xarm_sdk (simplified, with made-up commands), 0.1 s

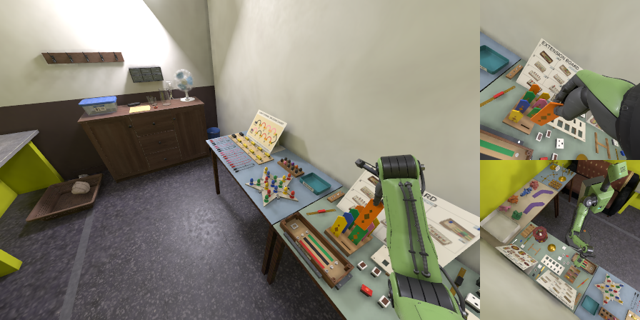R 567 -443 1113, -2 -1 -100, 53 -85 0, 0, tips 15 39 124, 23 53 125, 6 53 125, -10 43 56. Base. Camera 138 8 1564, 81 8 -58, 10 -99 0
arm.set_servo_cartesian([566.5, -443.4, 1113.5, -179.9, 1.1, 31.7])
arm.set_gripper_position(0)
arm.move_thumb(15.0, 38.5, 123.7)
arm.move_index(23.3, 52.5, 125.3)
arm.move_middle(5.6, 52.9, 125.2)
arm.move_ring(-9.9, 42.9, 55.5)
base.move(0.0, 0.0, 0.0)

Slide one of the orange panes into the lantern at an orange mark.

arm.set_servo_cartesian([566.1, -443.3, 1114.3, -179.9, 1.1, 31.7])
arm.move_thumb(17.2, 53.2, 118.3)
arm.move_index(22.3, 44.6, 122.3)
arm.move_middle(5.3, 46.6, 122.2)
arm.move_ring(-9.9, 42.9, 55.4)
base.move(0.0, 0.0, -0.1)
